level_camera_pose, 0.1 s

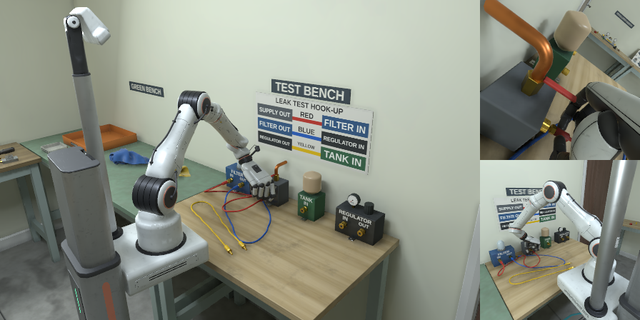R 73 835 1597, 0 100 1, 67 0 -74, 0, tips 23 51 154, 27 81 155, 9 64 89, -14 61 80, -31 59 72. Base. Camera 874, -1 37 93, 100 3 0
R518709649500600501567500426000t500500500i500500500m500500500r500500500l500500500 B500500500

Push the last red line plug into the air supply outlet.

R520709650500600501568500426000t504513494i502487493r499500500l501500500
